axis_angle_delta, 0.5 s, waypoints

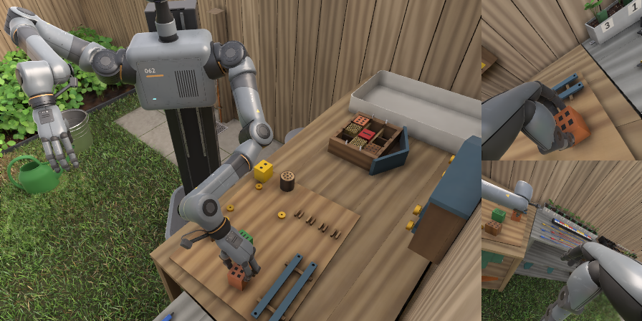R 452 -260 323, 0 1 -100, 94 34 1, 96, tips 17 -13 122, 29 106 123, 6 107 125, -18 107 121. L 706 198 69, 0 0 -100, -53 -85 0, 41, tips 16 -18 123, 26 -75 125, 6 -75 124, -13 -40 62. Base. Camera 1196 233 946, -73 -1 -68, 3 100 -5

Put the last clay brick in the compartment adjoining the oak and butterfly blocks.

right position: 0.0 0.0 0.0; thumb: 0.0 0.0 0.0
left position: 0.0 0.0 2.1; gripper: 2.6; thumb: 0.4 -3.8 -1.2; index: -0.1 1.9 -0.4; middle: 0.0 1.9 -0.7; ring: 0.0 -0.1 -0.4
base: 0.0 0.0 0.0
